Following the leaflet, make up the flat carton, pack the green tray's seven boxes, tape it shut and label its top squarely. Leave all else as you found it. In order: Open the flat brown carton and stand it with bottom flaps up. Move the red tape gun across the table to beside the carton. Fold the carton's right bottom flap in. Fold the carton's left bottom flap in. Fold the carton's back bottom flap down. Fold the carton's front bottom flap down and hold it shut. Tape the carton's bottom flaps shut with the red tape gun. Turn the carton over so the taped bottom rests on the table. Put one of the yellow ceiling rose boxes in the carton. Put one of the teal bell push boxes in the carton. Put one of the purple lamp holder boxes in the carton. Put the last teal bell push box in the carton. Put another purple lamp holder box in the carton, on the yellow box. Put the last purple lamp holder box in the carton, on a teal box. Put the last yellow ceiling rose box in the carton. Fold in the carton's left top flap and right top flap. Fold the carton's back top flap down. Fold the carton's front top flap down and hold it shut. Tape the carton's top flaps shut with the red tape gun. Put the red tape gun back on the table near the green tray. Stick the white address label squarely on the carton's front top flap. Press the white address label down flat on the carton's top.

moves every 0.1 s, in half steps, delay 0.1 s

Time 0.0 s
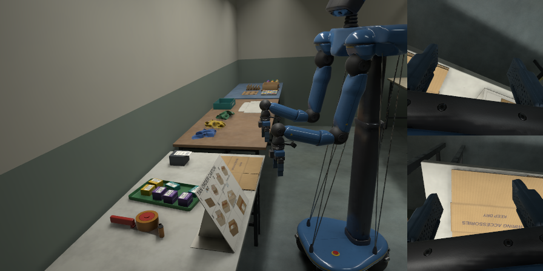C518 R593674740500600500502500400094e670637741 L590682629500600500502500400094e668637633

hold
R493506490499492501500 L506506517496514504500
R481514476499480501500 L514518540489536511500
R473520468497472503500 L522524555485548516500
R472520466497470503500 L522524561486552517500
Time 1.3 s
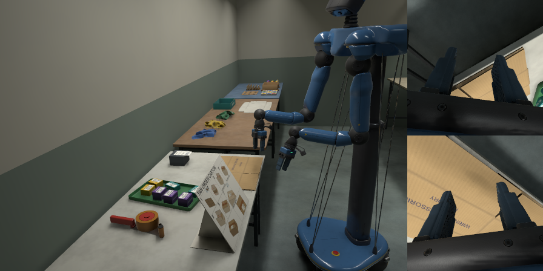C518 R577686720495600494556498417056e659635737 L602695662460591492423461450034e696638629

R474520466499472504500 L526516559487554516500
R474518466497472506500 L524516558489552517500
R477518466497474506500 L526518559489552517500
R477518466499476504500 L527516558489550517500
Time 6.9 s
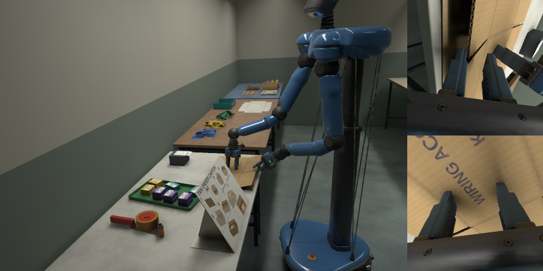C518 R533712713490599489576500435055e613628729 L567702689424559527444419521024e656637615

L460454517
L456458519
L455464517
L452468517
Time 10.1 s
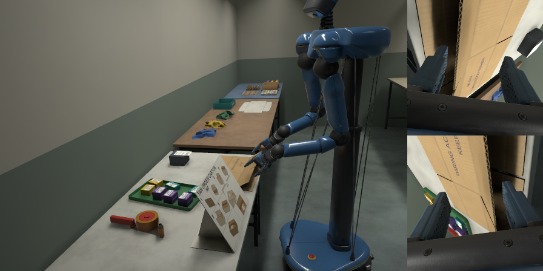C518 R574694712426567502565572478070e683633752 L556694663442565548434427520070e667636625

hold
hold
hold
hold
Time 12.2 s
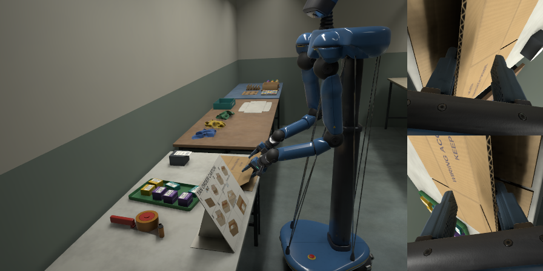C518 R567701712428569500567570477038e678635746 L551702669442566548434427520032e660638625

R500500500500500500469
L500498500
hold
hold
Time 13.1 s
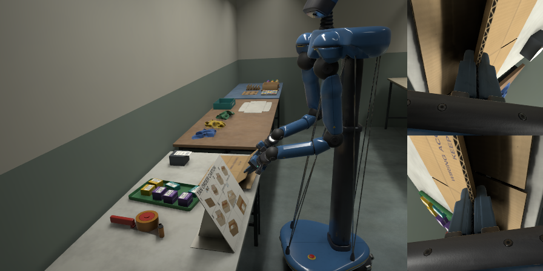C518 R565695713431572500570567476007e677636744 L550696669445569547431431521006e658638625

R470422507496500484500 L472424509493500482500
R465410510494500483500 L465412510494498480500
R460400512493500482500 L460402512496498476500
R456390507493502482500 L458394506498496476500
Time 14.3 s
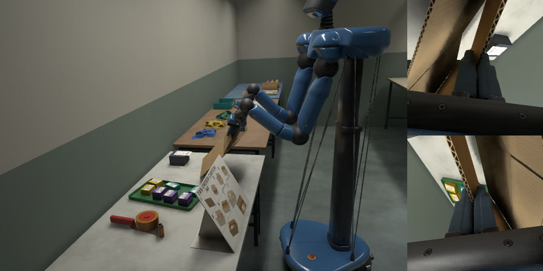C518 R537630712446584494579548461007e627634729 L527635666460580544409463484007e616633632

R459458479497510503500 L477460500508468491500
R476478485499506501500 L486478503504480496500
R491492492 L496492504
R500500494
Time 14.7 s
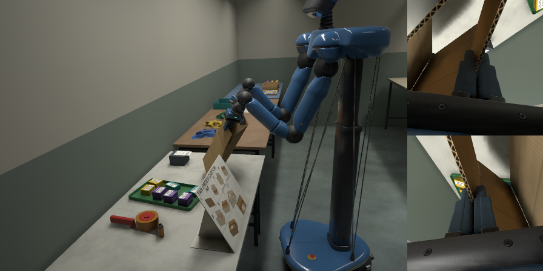C518 R531624709445584495577548457007e619630726 L524629665457581540411467469007e611632633

hold
R501500496
R499492496e501490499 L500490506e503490500
R499476496e501474499 L499474504e503474500
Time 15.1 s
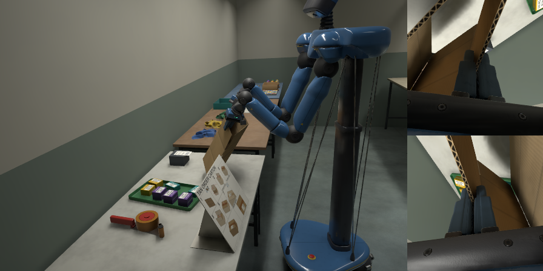C518 R531623709445584495577548457007e619630726 L524628665457581540411467469007e611631633

R499460496e500462500 L500460506e500462500
R501452496e497456497 L501450504e497458500
R501450496e496456499 L501448504e496456501
R501456496e499458499 L500456506e500458500
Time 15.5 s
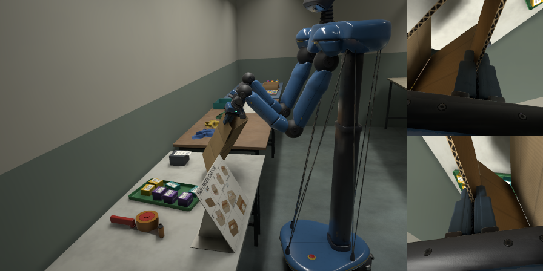C518 R531613709445584495577548457007e618620726 L524618665457581540411467469007e610622633

R500468497e507462501 L500468506e507462499
Re511476503 L499486504e510476499
hold
hold
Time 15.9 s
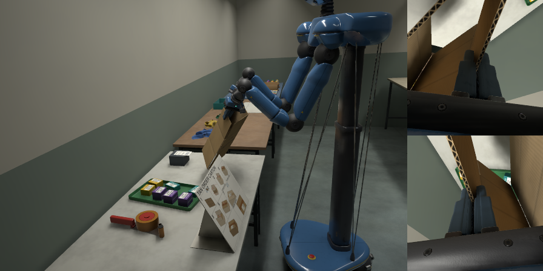C518 R531609709445583495577548457007e619615726 L524614665457581540411467469007e611616633

hold
hold
hold
B502503495
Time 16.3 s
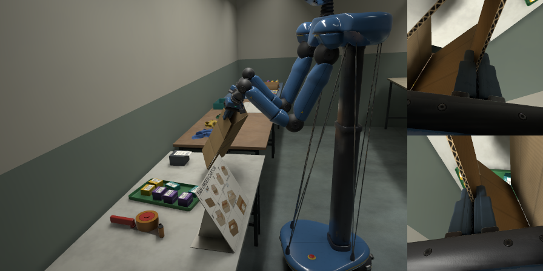C518 R531609709445584495577548457007e619615726 L524614665457581540411467469007e611616633

R501500496 B506508484
B512515471
B517521460
B522526450
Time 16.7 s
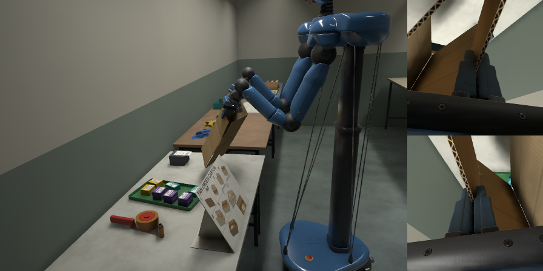C518 R530608715445583499573548451007e618615725 L519613672460581544409467476007e603616632

B527530441
B530533434
B532536429
B533537425
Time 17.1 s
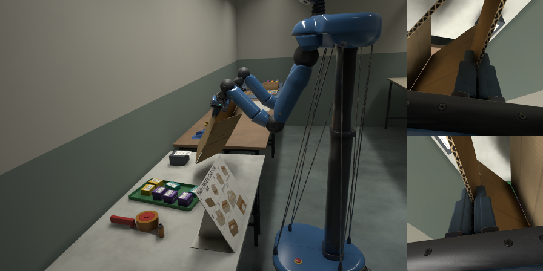C518 R524609729446583510562548438007e613615722 L505614689469581551406467495007e580616634

B534538424
B534537425
B533536427
B530533432
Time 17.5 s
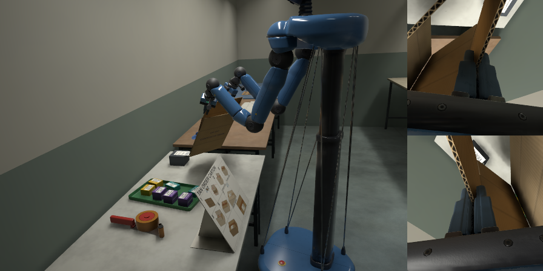C518 R522608747450583523546548425007e607615719 L494614713482581556407467517007e555616642

B527531439
B523527447
B519522456
B514516467
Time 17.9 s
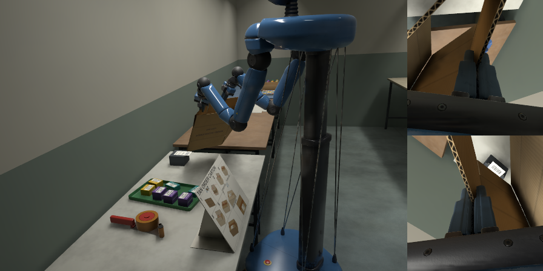C518 R523609761454584530533548419007e603615719 L490614731492581559411468532007e538616651

L509498503 B509510479
B503505491
hold
hold
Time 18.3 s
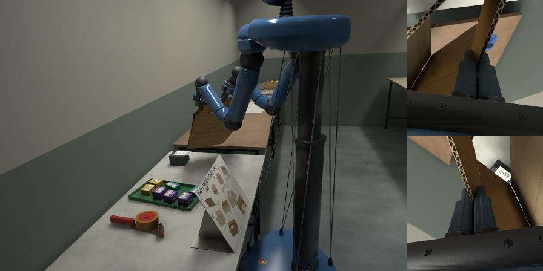C518 R524609764456584532530548417007e602615719 L490614736494581559412468535007e535616653

hold
hold
hold
R492506506492512503500 L503500520500496494500
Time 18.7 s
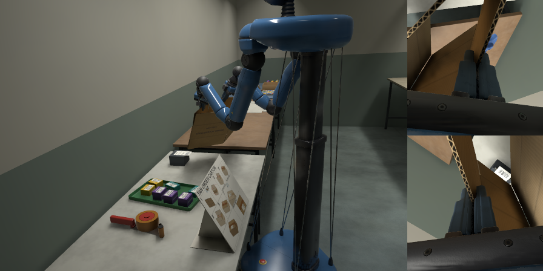C518 R525608763455583532530548417007e602615719 L490614735493581559412467535007e535616653

R494508511482524507500 L509498534499492487500
R499510513477530509500 L514498540497488486500
R503514514475534509500 L519502541496486484500
R504520513470540510500 L521508544493482482500
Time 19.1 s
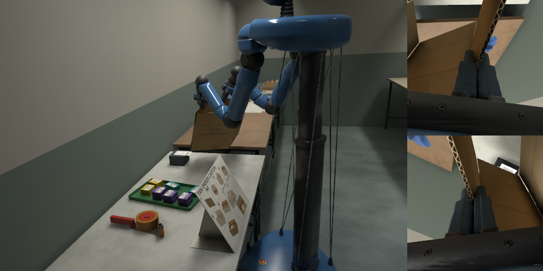C518 R525610767457586528509535407007e601614721 L492614742496583555407477528007e533614659

R501526513466546511500 L521514547493480479500
R497530514465550510500 L520520551493478479500
R493530516465552510500 L520520554491478477500
R490528516466552511500 L522518555490476479500
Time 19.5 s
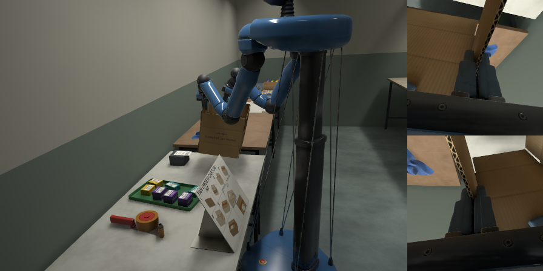C518 R525616770460589521473510404007e601613724 L496618753501587548401494513007e532609668

R489526514468550510500 L521518552491476480500
R489522514472546509500 L519518547493480484500
R489522511476542507500 L516516541494482486500
R486522509480536506500 L514516537494484489500
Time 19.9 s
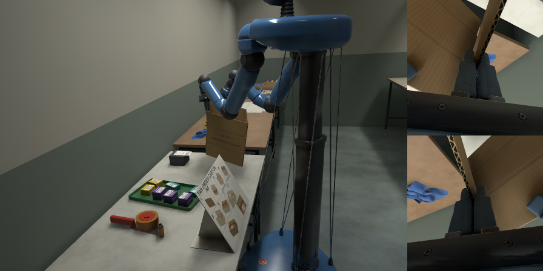C518 R523621774460590516442489419007e601613726 L500622763504591542400506497007e531605675

R487522507483530506500 L511518528496488490500
R494518503489518503500 L506516517496500496500
R503518497494508497500 L499514507496514504500
R508520494497502494500 L494516503494528509500
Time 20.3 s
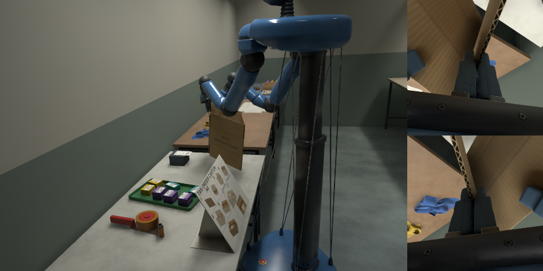C518 R522625775462591515431483430007e601612726 L501625767507592538400508497007e531602679

R513526493497500492500 L492524503492538511500
R516532493496502490500 L489530506492548514500
R518538493496502487500 L489536509492556517500
R520540494494500486500 L489538514493560516500
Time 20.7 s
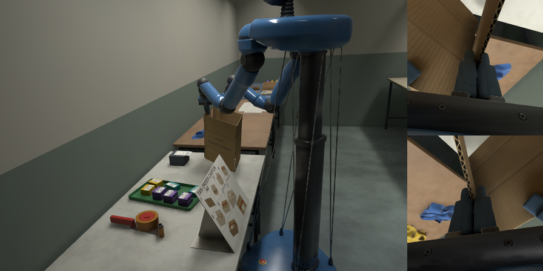C518 R525632774468594513429486431007e602613725 L499632769509595530405499532007e529598683

R520534494496500487500 L492536517494560514500
R517528494497500489500 L493532516497554511500
R514526494496500490500 L496528516500544508500
R510528496 L499528510501530504500
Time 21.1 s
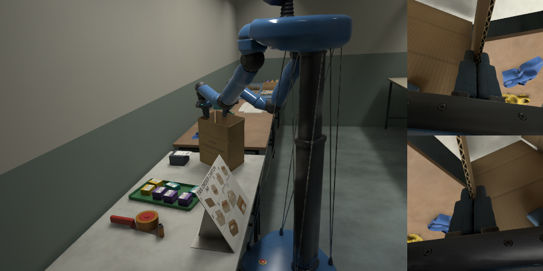C518 R529639773477597511428490431007e603614724 L497640772512597523426494567006e526592688

R506530497499498496538 L500530506500516503538
R500518500 L501520501
hold
R500510500
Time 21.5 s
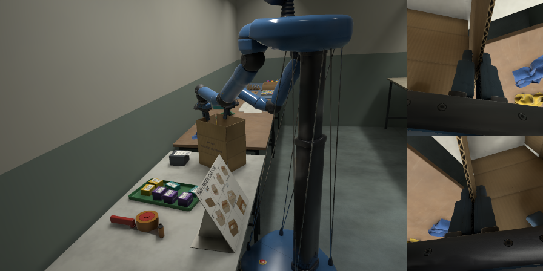C518 R529643772478597510428491431018e603614724 L497644773513597522431493572025e526590689

hold
R500500500
hold
hold
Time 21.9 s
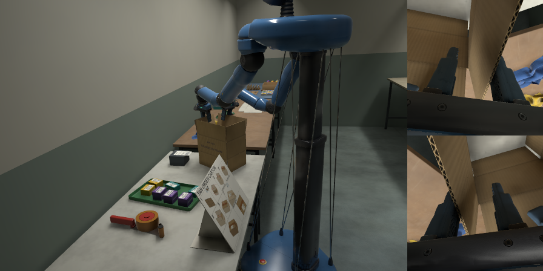C518 R529644772478597510428491431045e604614724 L497644773513597522431493572045e526591689

hold
hold
hold
hold
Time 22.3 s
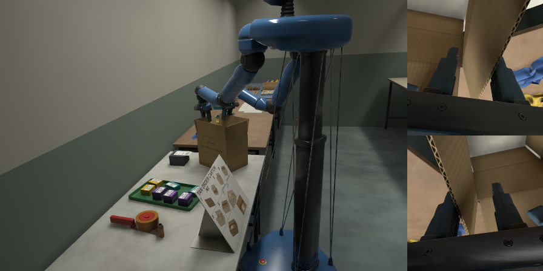C518 R529643772478597510428491431045e604614724 L497644773513597522431493572044e526591689

hold
hold
L499498499
hold
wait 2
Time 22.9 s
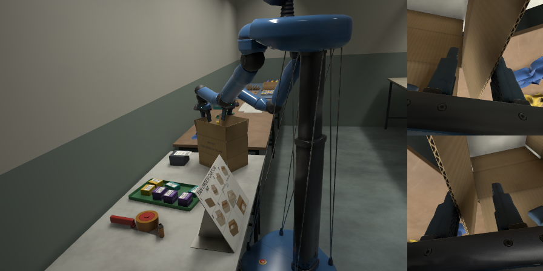C518 R529643772478597510428491431045e604614724 L497644773513597522431493572044e526590689

R500464500 L500464500
R500428500501500501500 L500430500500500500510
R500412500506502508500 L500420500
R500408500509502517500 L501426499
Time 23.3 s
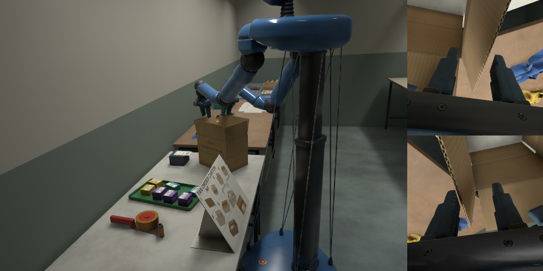C518 R529631773476596512428491431045e601613725 L496632773513597522431493572044e525589690

R500394500517500528500 L501438499
R499380501523500537500 L500450500
R501378499523502537500 L500458500
R504388499520502531500 L501464499
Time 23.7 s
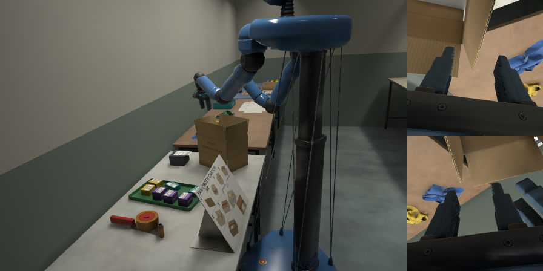C518 R529606773454585526431484430045e602613725 L497621773513597522431493572054e524586692

R501432499513500518500 L500478500
L500492500
R497498500
R499500501
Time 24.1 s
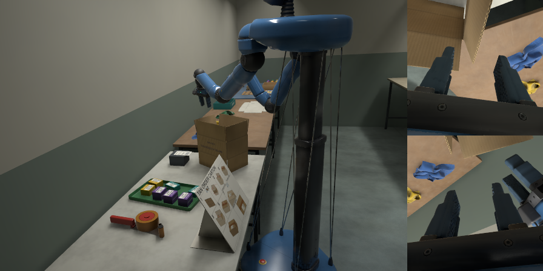C518 R529597772447579531432482429045e601613726 L497618773513597522431493572054e524585693

hold
hold
B499501500
B496506500
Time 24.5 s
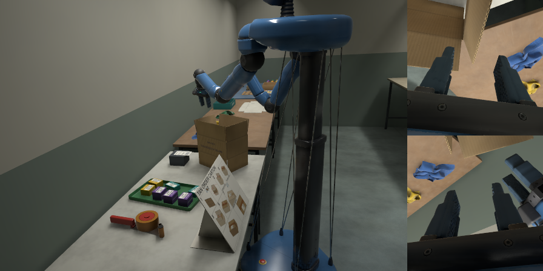C518 R529597772447579531432482429045e601613725 L497618773513597522431493572054e524585692

B493513500
B489520500
B486527501
B483533501
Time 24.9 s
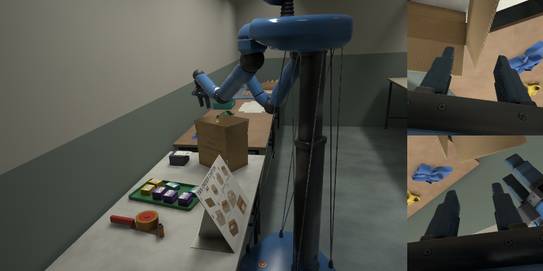C518 R527598765447579530432482429045e599613717 L494618765513597521431493572054e521585684

B481537500
B479540500
B477543501
B476546501
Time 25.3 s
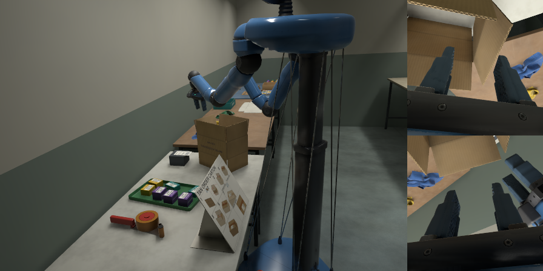C518 R520597745447579531432482428045e592613698 L487618745513597522430493572054e515585664

B476547500
B476547500
B476546501
B476544501
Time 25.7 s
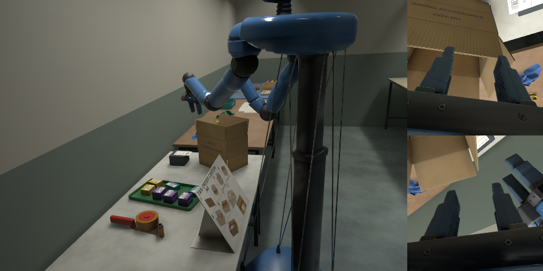C518 R512597722447579531432483428045e585613676 L479618722513597522430493571054e507585642

B478541500
B481537500
B483532501
B486526501
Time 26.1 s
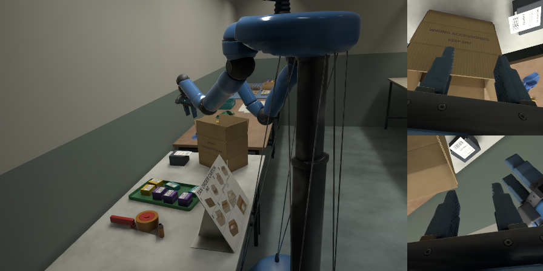C518 R506597704447579531433483428045e579613658 L473617704513597522430493571054e501585624

B489521500
B493514500
B496508500
hold
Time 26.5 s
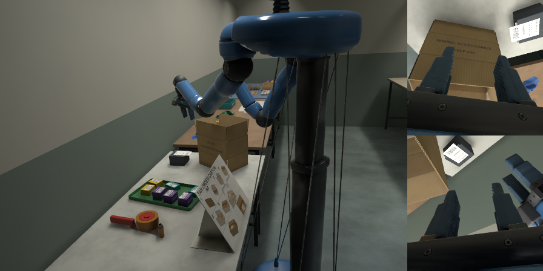C518 R504597696447579531433483428045e576613650 L471618696513597522430493571054e499585617

R503502506
hold
hold
hold
